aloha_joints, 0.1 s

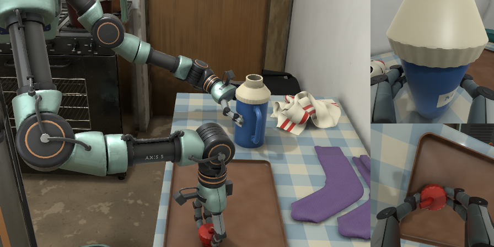R joints -6 39 92 39 -85 -92, 389 -453 37, 0 0 -100, -6 100 0, 42, tips 0 -29 145, 12 30 146, -12 31 146. L joints 31 -10 35 78 -47 -16, 650 -58 95, 49 -82 -30, -86 -51 -1, 88, tips 0 55 145, 12 -50 147, -12 -51 147. Torso joints 842. Base. Camera 135 -1144 741, 23 83 -50, 96 -27 0
[0.540, -0.173, 0.619, 1.362, -0.827, -0.279, 0.70, 0.000, 0.055, 0.145, 0.012, -0.050, 0.147, -0.012, -0.051, 0.147, -0.108, 0.684, 1.607, 0.681, -1.486, -1.611, 0.34, 0.000, -0.029, 0.145, 0.012, 0.030, 0.146, -0.012, 0.031, 0.146, 0.842, 0.000, 0.000, 0.000]

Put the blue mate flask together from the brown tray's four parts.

[0.542, -0.173, 0.614, 1.366, -0.826, -0.284, 0.58, 0.000, 0.023, 0.143, 0.012, -0.023, 0.144, -0.012, -0.024, 0.145, -0.110, 0.692, 1.620, 0.689, -1.493, -1.603, 0.22, 0.000, 0.003, 0.132, 0.012, 0.004, 0.138, -0.012, 0.004, 0.138, 0.842, 0.000, 0.000, 0.000]
